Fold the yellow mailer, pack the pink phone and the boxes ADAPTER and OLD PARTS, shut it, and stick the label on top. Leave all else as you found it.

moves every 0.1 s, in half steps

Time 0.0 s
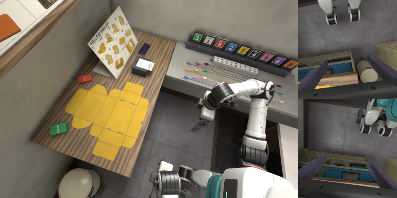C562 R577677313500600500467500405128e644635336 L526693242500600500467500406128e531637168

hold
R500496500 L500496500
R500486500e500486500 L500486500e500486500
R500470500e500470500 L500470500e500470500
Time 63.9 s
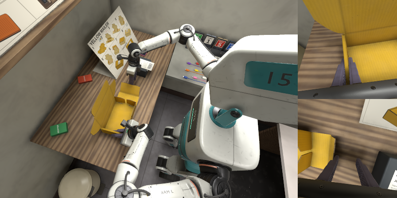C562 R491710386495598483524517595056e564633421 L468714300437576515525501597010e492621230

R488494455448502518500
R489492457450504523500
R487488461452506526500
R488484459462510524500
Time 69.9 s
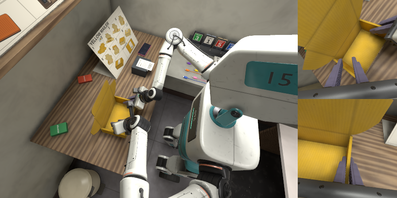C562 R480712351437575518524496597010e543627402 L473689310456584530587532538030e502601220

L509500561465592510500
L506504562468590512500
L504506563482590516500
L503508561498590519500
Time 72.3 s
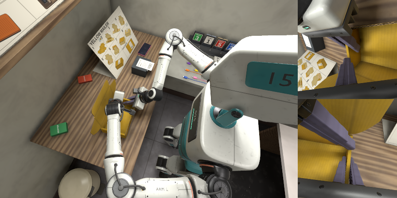C562 R480713351437575517524498597010e542627402 L475700353500576565481564425000e489637237

R506508501493500497500 L496486489
R505496503497500497518 L498466477494494499536
R503492503 L507462442492472488500
R500488500 L520470414489448475500
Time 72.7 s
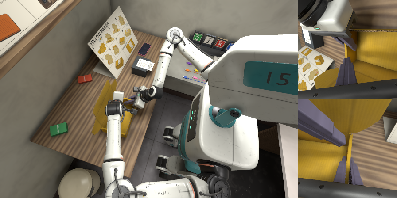C562 R481713351438577515524500597010e544627405 L475695347498579562491561421000e490630233

R498470499 L519480401488434468500
R500446500498502499511 L514484398488428464500e527438437
R506424507498500495500 L509488400490424465500
R515414520498500486500e547440522 L505490403492424465500
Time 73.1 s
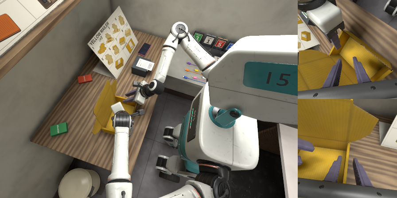C562 R482699353440578515524500597037e548621406 L479690323487586550553549431036e496616218

R531434547494500475500e568452538 L500492405494422466500
R547464575491500467500 L496494408495420467500
R556482588490500465500 L493496411495420467500
R560486589491500463500 L490496412496418470500
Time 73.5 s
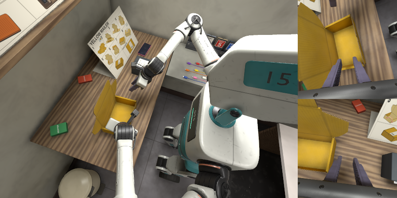C562 R492691369460591509524501597037e565615417 L478689303482591538592529475036e502611206

R560484589493500464500 L488496413497416472500e528482462
R558482589493500468500 L489498414497416472500e529482465
R547486570494500475500 L489498415498416475500e527488466
R533492548497500483500 L487500414498416477500e525494465
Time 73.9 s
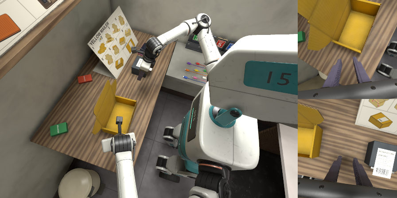C562 R503687386480598504524501597037e579618424 L475688284480595525592510537036e508608198

R517496525501500489500 L485500414498414479500e521502468
L487500414498412481500e516518466
L489498415497414483500e517514468
L489498418498416486500e513522471
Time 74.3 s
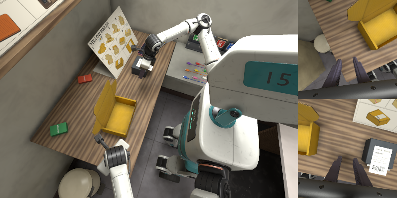C562 R505687388483599504524500597037e580619424 L473688268481597513558501581036e513611190

L491498434498432490500
R500502500 L495500454496454494500
L498498477496478498500
L499500493498494499500
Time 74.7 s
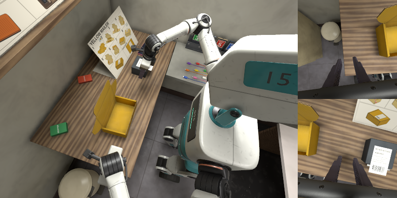C562 R505687388483598504524500597037e580619424 L472687257483598505524500597036e515613186

hold
hold
B501500501
B506500511
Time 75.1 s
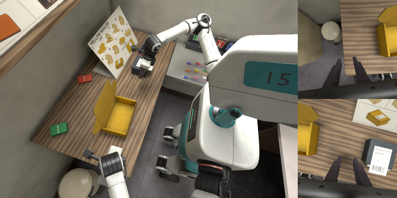C562 R504687387483598504524500597037e580619424 L471687256483599504524500597036e515613186

B516500527
R496502498 B523501540
L496504498500498500500 B524501540
B517501528
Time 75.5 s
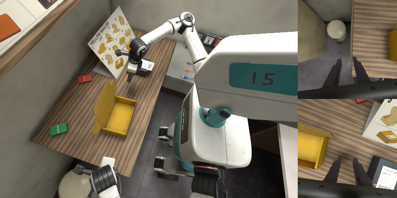C562 R484687379483599502513500599037e558619424 L467688245483598502513500599036e518613181

L504498502500500500500
R505498503 L503496503
hold
hold
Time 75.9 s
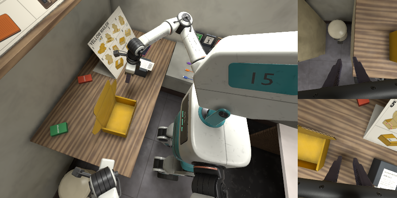C562 R484687378483598502512500599037e554619423 L467687245483598502512500599036e518613180

hold
hold
hold
L477506520505506504500
L450512541509514509500
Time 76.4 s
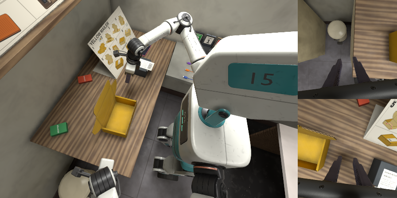C562 R484687378483598502512500599037e555619423 L465688246482598504514499599036e517613180

L425518562515520516500
L409522577518524519500
L403524581518526524500e456518537
L400522584519528526500e457520540
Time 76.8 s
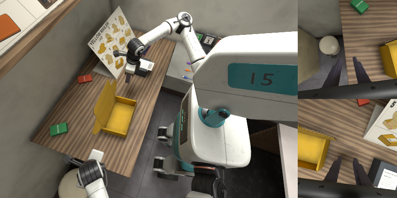C562 R484687378483598502512500599037e555619423 L446692261471594519531491595036e508616188

L401522584518526528500e460524539
L402522583518524528500e458532542
L402520583517524530500e459538545
L400518582516524532500e459544550
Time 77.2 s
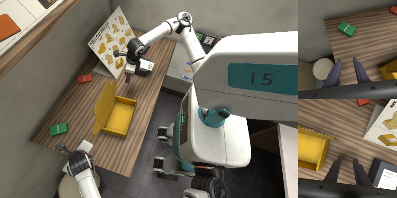C562 R484687378483598502512500599037e554619423 L425697279459584536551488585036e498623198

L401518584515522534500
L402518583515522534500
L402520583514520533500
L404518579512516532500
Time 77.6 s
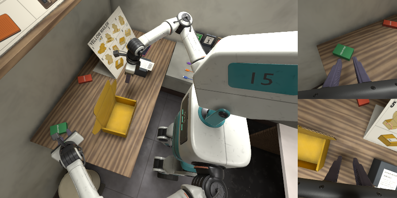C562 R484687378483598502512500599037e554619423 L404702297449568552566493574036e490636211

L424512564509512528500
L448508542508508521500
L471504520
hold
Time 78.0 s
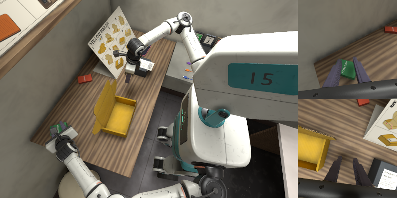C562 R484687378483598502512500599037e554619423 L392704307444558559572500569036e487648222

hold
hold
hold
hold
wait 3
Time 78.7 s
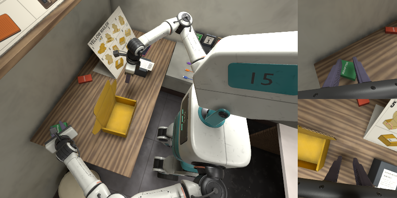C562 R484687378483598502512500599037e554619423 L392704307443557559572500570036e487648222

L501524498
L501546498
L502544501
L500524500
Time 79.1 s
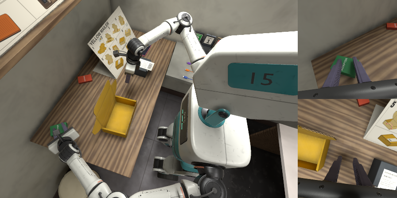C562 R484687378483598502512500599037e554619423 L392711307443558559572500570036e488652223

L512510492
L525506483
L539506472
L549506465
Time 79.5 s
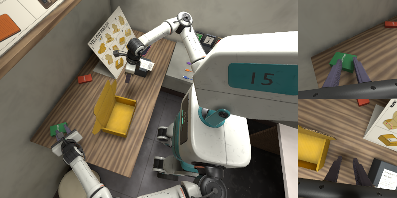C562 R484687378483598502512500599037e554619423 L396712304442557559572500570036e488649217

L557506463
L556500464e520490439
L556502464e526510435
L554502463e529516436
